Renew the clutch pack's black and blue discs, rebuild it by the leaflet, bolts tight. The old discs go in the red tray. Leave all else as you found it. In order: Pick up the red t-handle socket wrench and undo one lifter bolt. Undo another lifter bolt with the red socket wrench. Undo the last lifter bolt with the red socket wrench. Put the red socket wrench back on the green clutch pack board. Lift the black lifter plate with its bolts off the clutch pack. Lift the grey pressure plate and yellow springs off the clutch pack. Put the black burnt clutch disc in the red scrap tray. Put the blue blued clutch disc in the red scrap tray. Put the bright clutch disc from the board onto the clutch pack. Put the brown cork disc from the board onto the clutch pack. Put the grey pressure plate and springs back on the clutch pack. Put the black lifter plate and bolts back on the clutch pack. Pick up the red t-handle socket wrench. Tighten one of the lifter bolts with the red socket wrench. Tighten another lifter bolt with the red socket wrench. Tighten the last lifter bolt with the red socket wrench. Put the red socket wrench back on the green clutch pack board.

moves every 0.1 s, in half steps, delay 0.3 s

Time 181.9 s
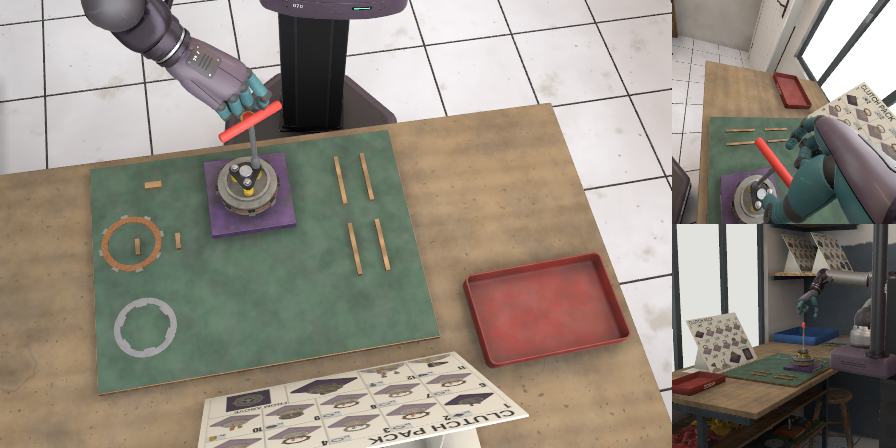C565 R471712403515597518588495453037t515509618i516579612m506543574r490541566l479539560e421670488

R471524525519576440500t501511499i501495500
R476528522513576438500t500502500i500499499
R480532520506574437500t499498499i500496498m500500499r500500498l500501499e495584627
R485534518503574434500t500499500i500497500m500501500r500500499l500501500e504596626
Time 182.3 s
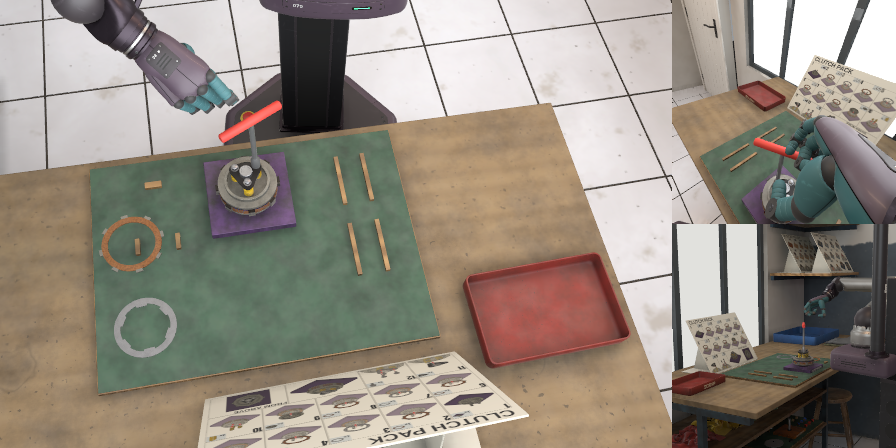C565 R466714408550584523558488419019t517523607i517570608m506543574r490541566l479539560e419674502

R490530515501564443500t500502500m500500501
R497524513499550455500t501504500m500500501r500500501l500500501e521518575
R499518510500538466500t500501500i500498500e531432534
R499518507500532472500t501504498i501495498m500500498r500500498l500500498e535388508
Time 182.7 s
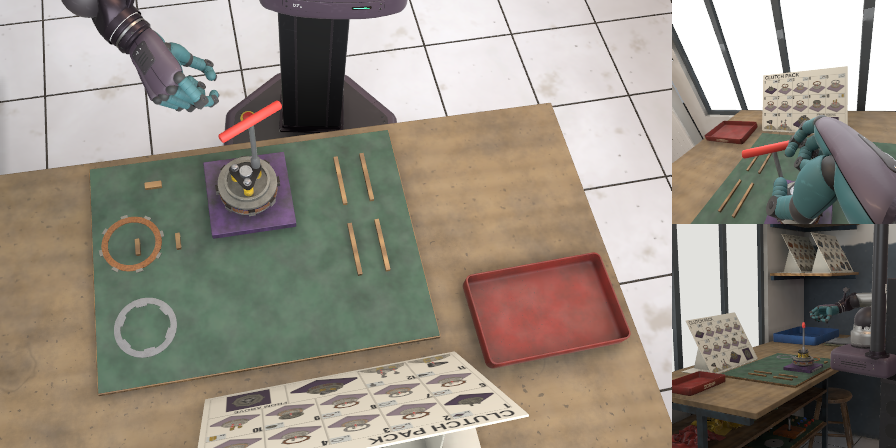C565 R464719410581559498513478403016t517524606i517566607m506544574r490541565l479539559e418686522

R495518506502532473500t500499500i500499500m500500499r500499500l500499500e535390493
R495520506501538467500t500501500i499501500e532410490
R495522509499546460500t500500501i499503501m500500501r500500501l500500501e526430491
R498528509500556453500e518458494
